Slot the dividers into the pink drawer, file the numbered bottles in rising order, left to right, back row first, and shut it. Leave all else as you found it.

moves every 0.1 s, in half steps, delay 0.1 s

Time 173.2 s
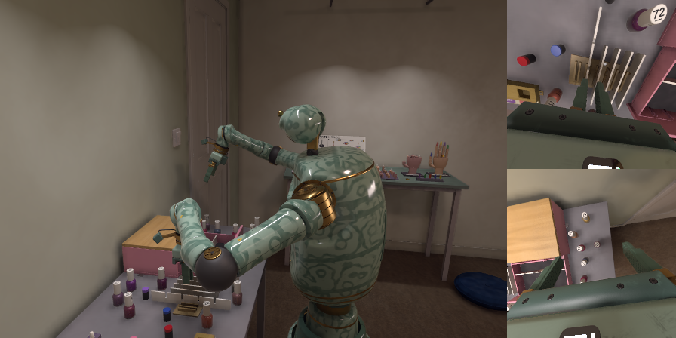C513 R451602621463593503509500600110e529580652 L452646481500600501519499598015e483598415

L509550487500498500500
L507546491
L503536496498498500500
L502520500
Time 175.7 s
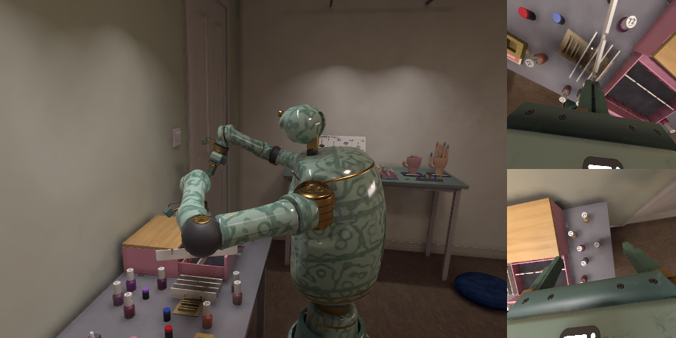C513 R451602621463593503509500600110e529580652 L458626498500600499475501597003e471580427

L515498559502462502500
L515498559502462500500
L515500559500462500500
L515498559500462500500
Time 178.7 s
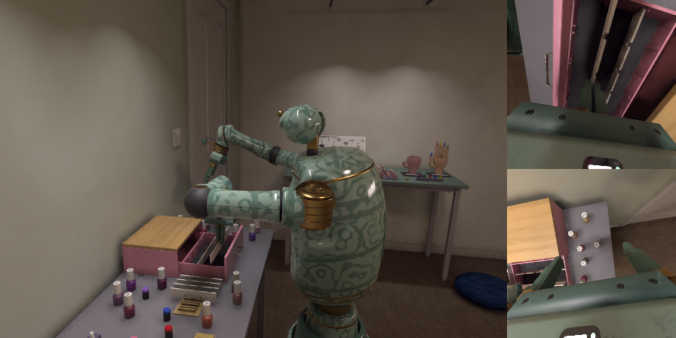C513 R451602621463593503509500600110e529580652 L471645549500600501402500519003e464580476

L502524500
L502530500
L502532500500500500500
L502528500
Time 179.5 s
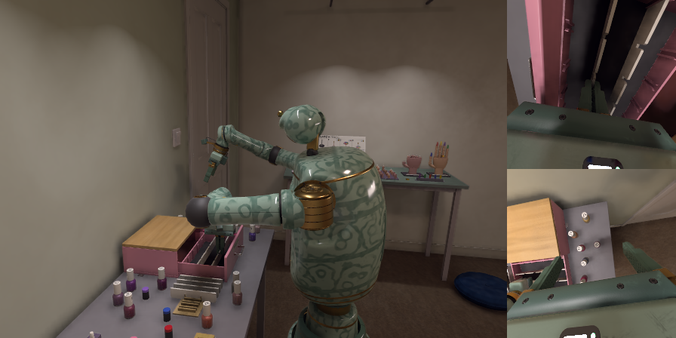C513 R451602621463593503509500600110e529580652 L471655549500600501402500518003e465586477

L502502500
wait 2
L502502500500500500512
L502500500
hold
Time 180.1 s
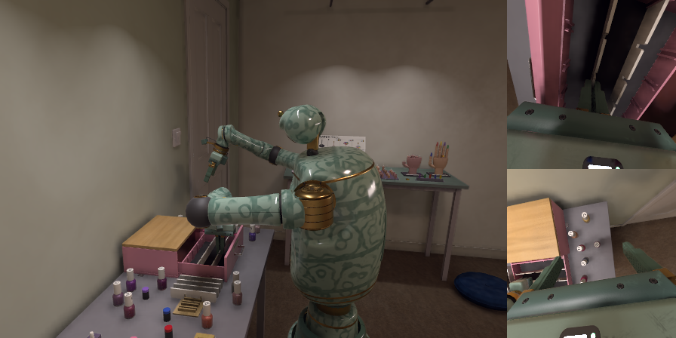C513 R451602621463593503509500600110e529580652 L471656549500600501402500518015e465586477

L500496498
L500494498
L500492500
L502480500
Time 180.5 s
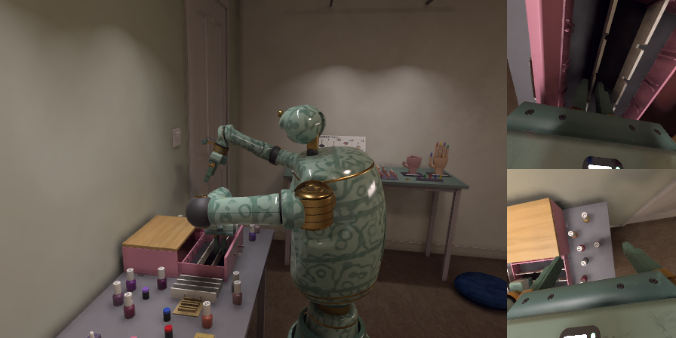C513 R451602621463593503509500600110e529580652 L471655549500600501402500518015e464586477

L500464498
L497450492500506500500
L499448488500514500500e496478482
L495458478500524500500e497486474
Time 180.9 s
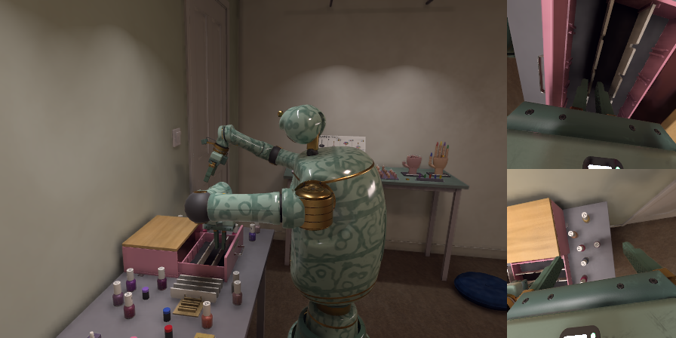C513 R451602621463593503509500600110e529580652 L471647548500600501402500521015e464581475

L492472469500532500500
L492484463500536500500
L491492461500538500500
L489496461498540500500
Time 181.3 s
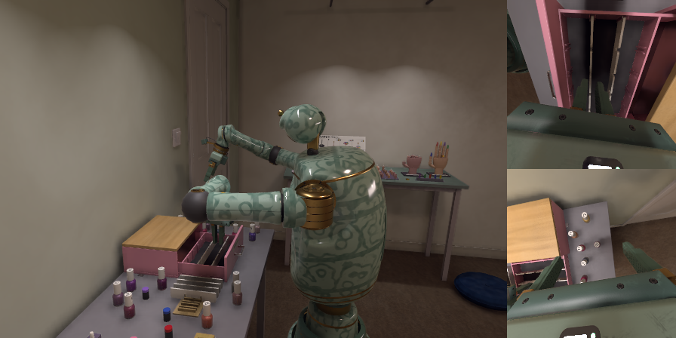C513 R451602621463593503509500600110e529580652 L469642541500600502410499543015e463580467

L489498461498540500500
L491498461500540500500
L491500461500538500500
L491500461498538500500
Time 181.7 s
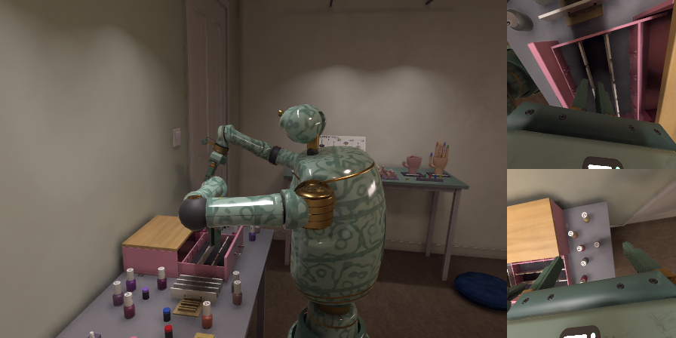C513 R451602621463593503509500600110e529580652 L466642533500600501426499567015e463582459

L491500461498540500500
L491498461500540500500
L489500461500538500500
L490500463500538500500
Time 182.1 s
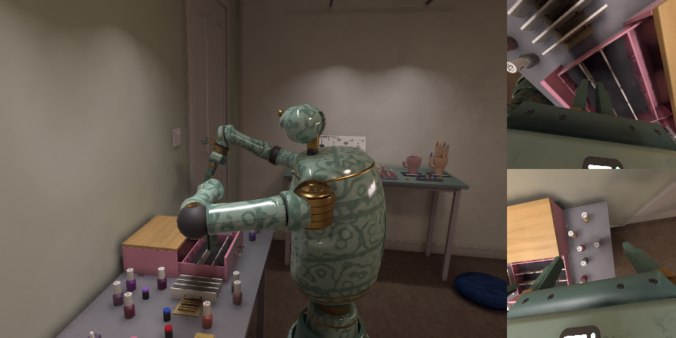C513 R451602621463593503509500600110e529580652 L464642525500600501448499585015e464585451

L492500463498540500500
L491498461498540500500
L491498461500538500500
L489500461500538500500
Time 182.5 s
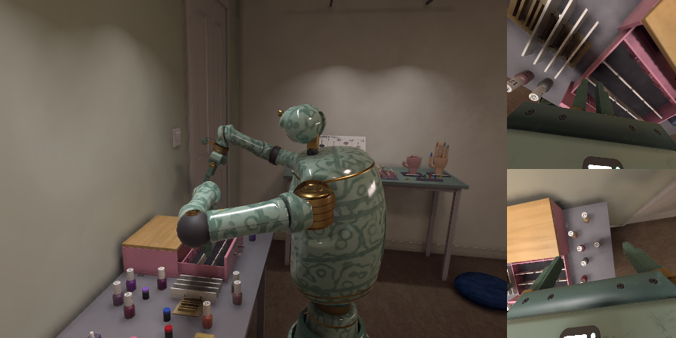C513 R451602621463593503509500600110e529580652 L462642517500600500475500597015e466587443

L492502463500538500500e512520468
L492504465500536500500
L492506467500534500500
L492510471498530500500
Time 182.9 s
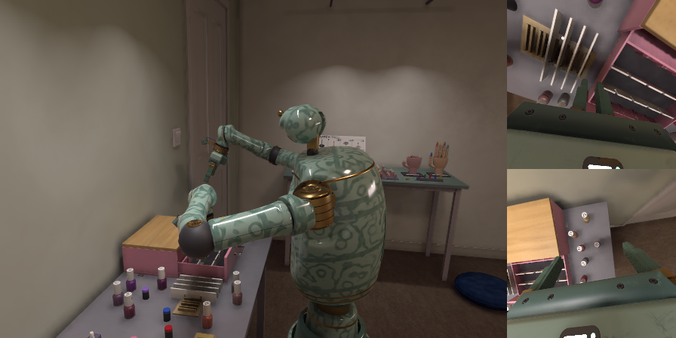C513 R451602621463593503509500600110e529580652 L460642509500600501501499600015e469591436

L493516475498526500500
L496524482500518500500
L499524490
L502516496500502500500
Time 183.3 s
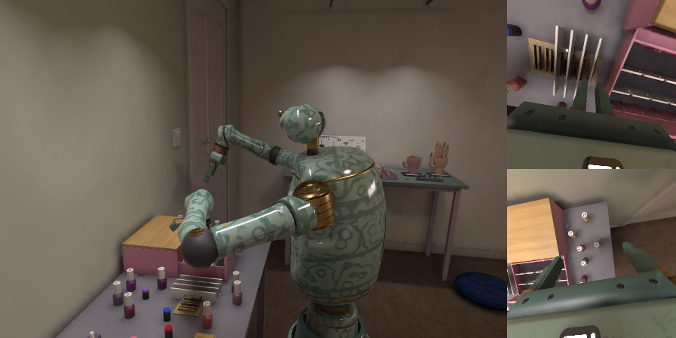C513 R451602621463593503509500600110e529580652 L458646505500600500518500598015e471595433

hold
hold
hold
hold
L500512502
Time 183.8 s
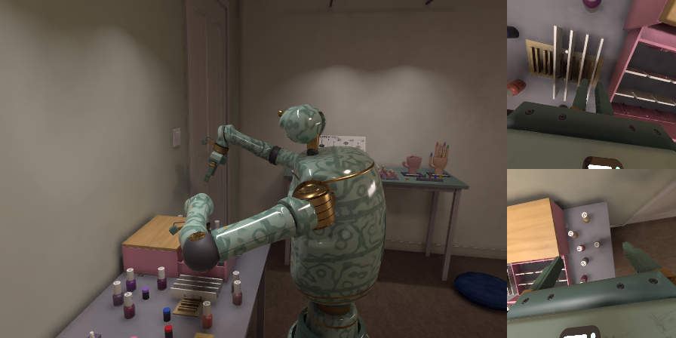C513 R451602621463593503509500600110e529580652 L458648505500600500518500598015e471595433

L500524502
L500536500
L500540500
L500536500
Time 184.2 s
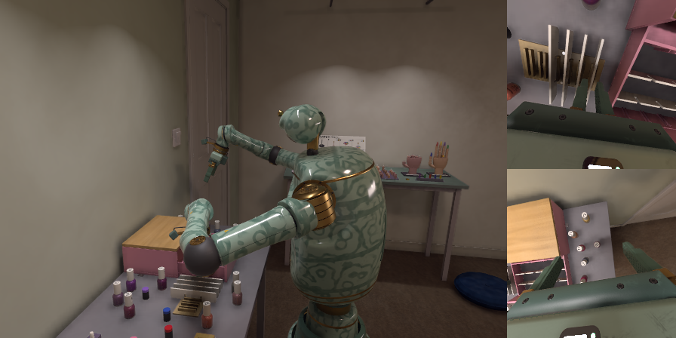C513 R451602621463593503509500600110e529580652 L458655505500600500518500598015e472599434

L502526500
L500512500
L502506500
hold
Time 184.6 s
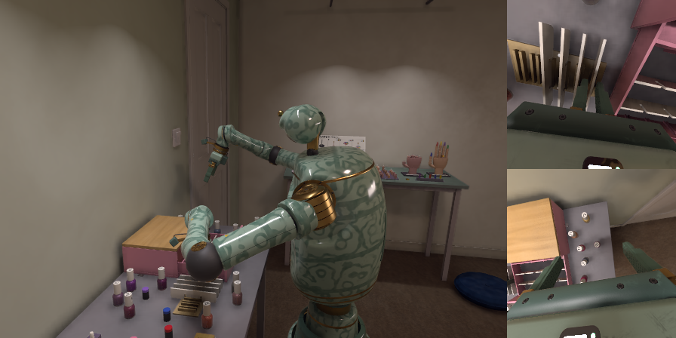C513 R451602621463593503509500600110e529580652 L458658505500600500518500598015e473602434

hold
L500498498
L500498498500500502485
hold
hold
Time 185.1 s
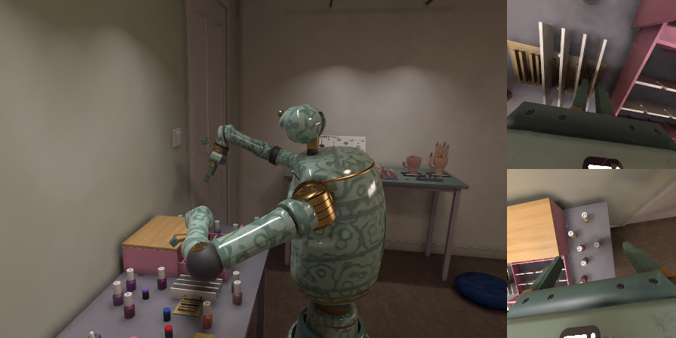C513 R451602621463593503509500600110e529580652 L458658505500600500518500598003e473602433

hold
L500490500
L500472500
L502452500
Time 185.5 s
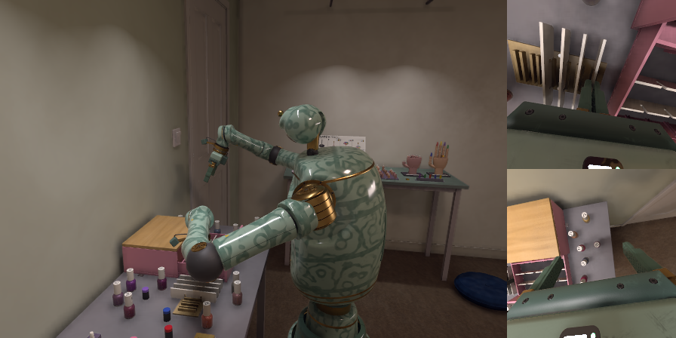C513 R451602621463593503509500600110e529580652 L458657505500600500518500598003e472600433

L502438500
L501420506500500498500
L501402512
L505398528
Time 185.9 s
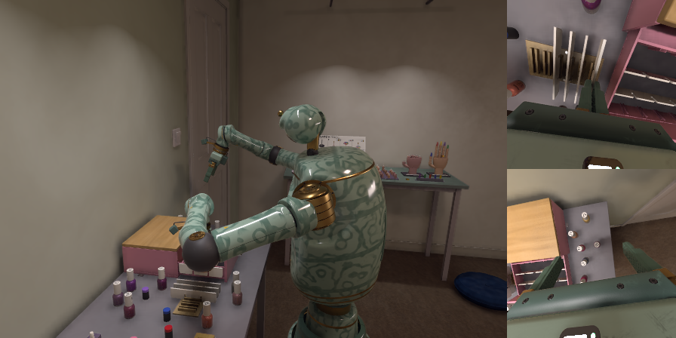C513 R451602621463593503509500600110e529580652 L458643506500600500518500598003e469589434

L508402547
L511426571
L513458593
L517482607
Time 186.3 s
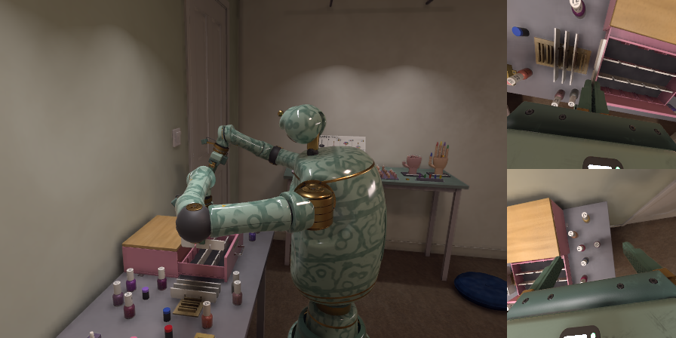C513 R451602621463593503509500600110e529580652 L460625517500600500518500598003e464577448

L517494611
L518498615e495504611
L515500613
L515502611502500502500
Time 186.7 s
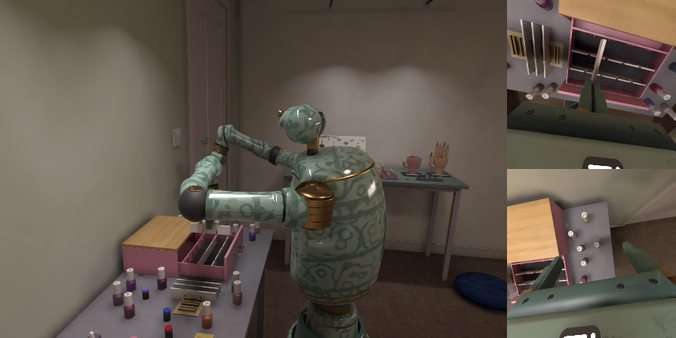C513 R451602621463593503509500600110e529580652 L464624540501600499518501598003e463576471

L515506613
L516518601
L512538581
L507554556
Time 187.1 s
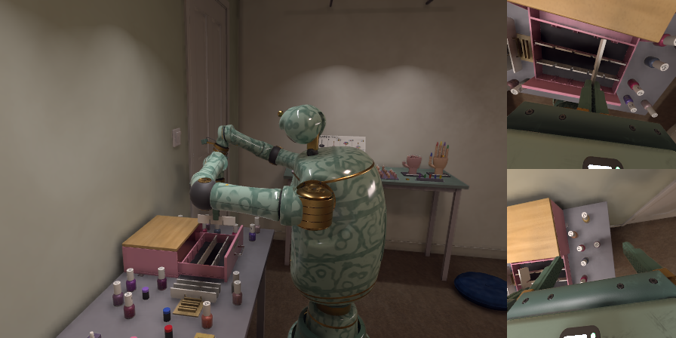C513 R451602622463593503509500600110e529580652 L467626562501600499518501598003e468578492

L504562534
L504558516
L503548506
L500530500
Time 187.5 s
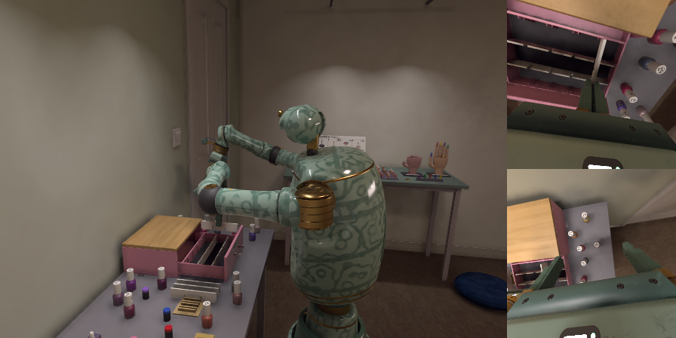C513 R451602621463593503509500600110e529580652 L468638569500600500518500598003e471586496

L500514498
hold
hold
hold
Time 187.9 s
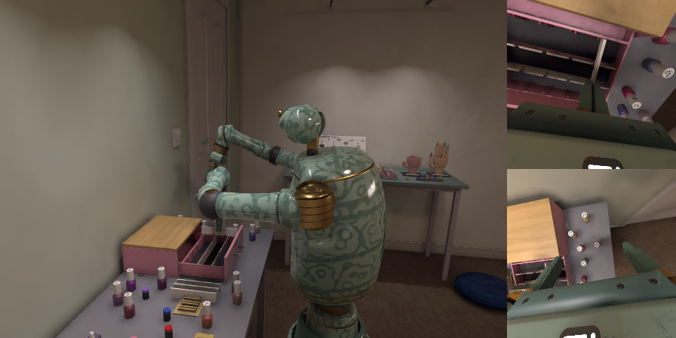C513 R451602621463593503509500600110e529580652 L468641569500600500518500598003e471588496

hold
L500510500
L500520500
L500524500502500500500
L502522500
L502522500
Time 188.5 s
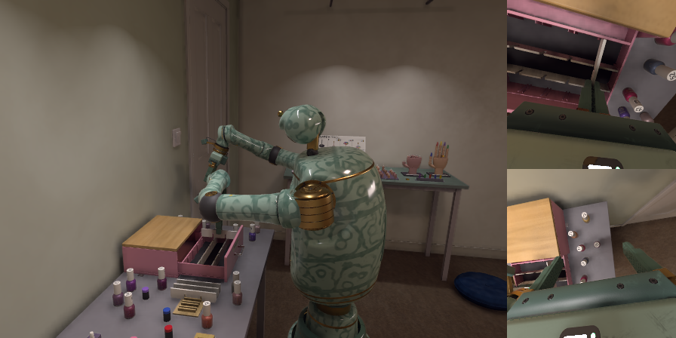C513 R451602621463593503509500600110e529580652 L468645569500600501518499598003e471591495

L502524500
L500528500
L502534500
L502536500
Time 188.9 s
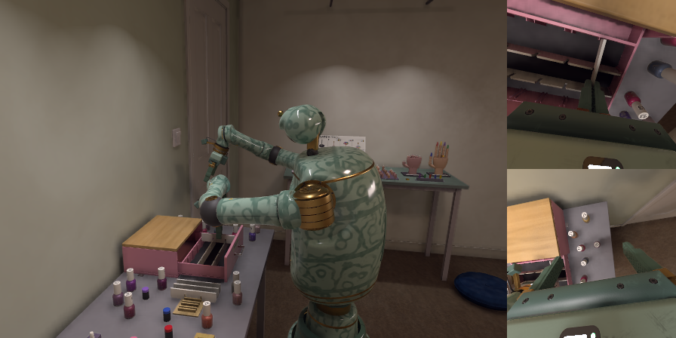C513 R451602621463593503509500600110e529580652 L468650569500600501518499598003e472594496

L502534500
L502528498
L502524498
L502516498
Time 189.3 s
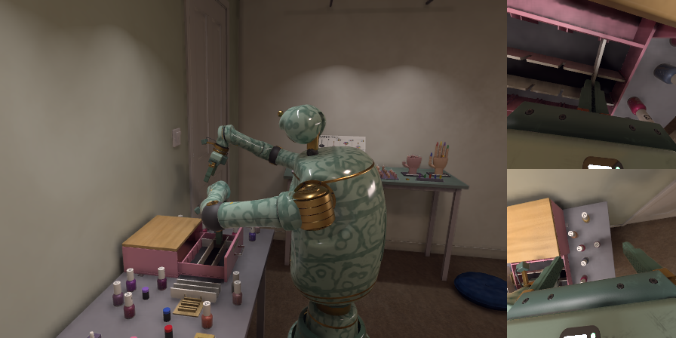C513 R451602621463593503509500600110e529580652 L468656569500600501518499598003e473597496

hold
L502510498
L502504498
L502502498
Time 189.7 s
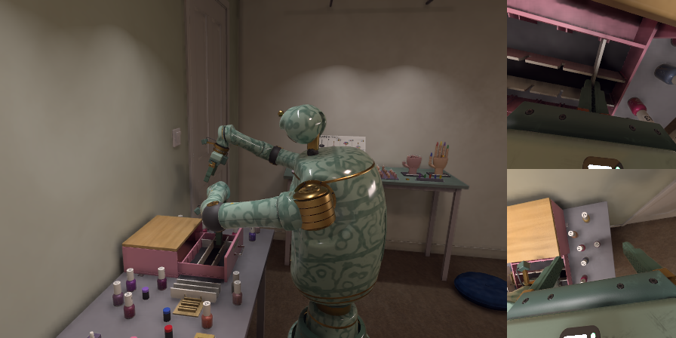C513 R451602621463593503509500600110e529580652 L468656569500600501518499598003e473597496

hold
hold
L502502498498500498512
L502500498
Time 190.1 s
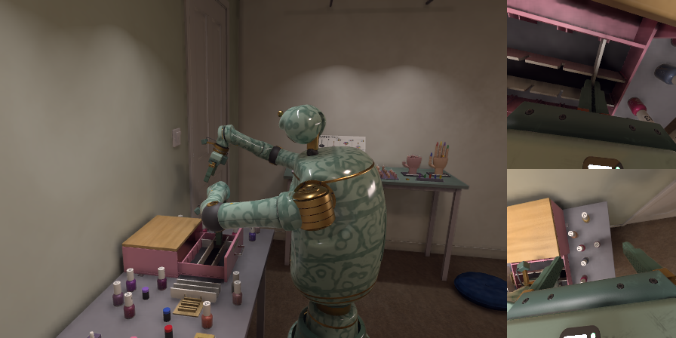C513 R451602621463593503509500600110e529580652 L468656569500600501518499598013e473597496

L502498498500500500500
hold
L500496500
L500492500
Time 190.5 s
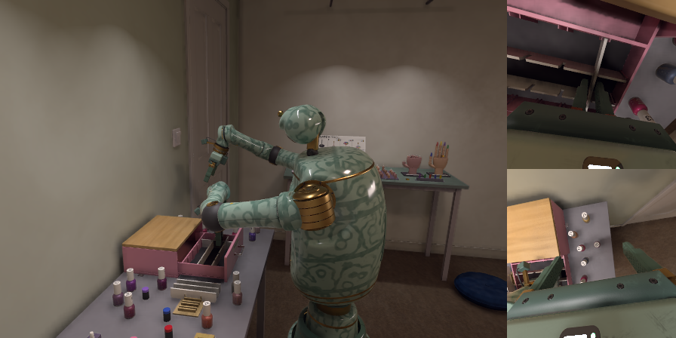C513 R451602621463593503509500600110e529580652 L468655569500600501518499598015e473597496

L502478500
L502464496
L498452482
L496450462
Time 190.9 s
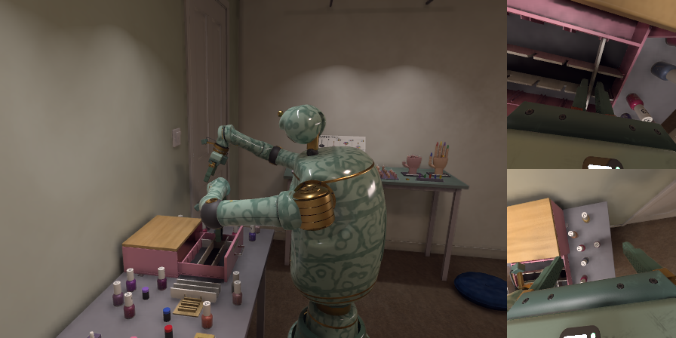C513 R451602621463593503509500600110e529580652 L468649567500600501518499598015e471593494

L492458430
L489470405
L485482389
L484492385
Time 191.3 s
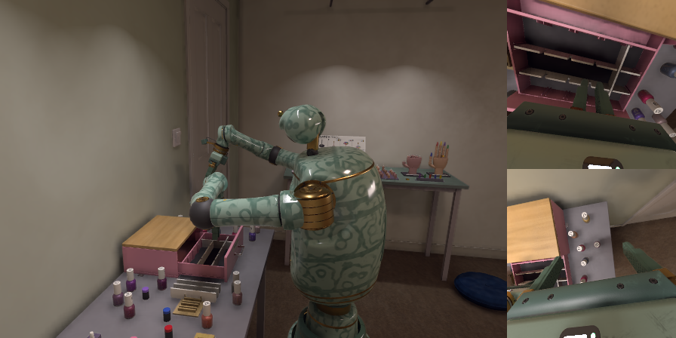C513 R451602621463593503509500600110e529580652 L465642550500600501518499598015e465589476

L486496383
L487498387
L487500387
L487504389
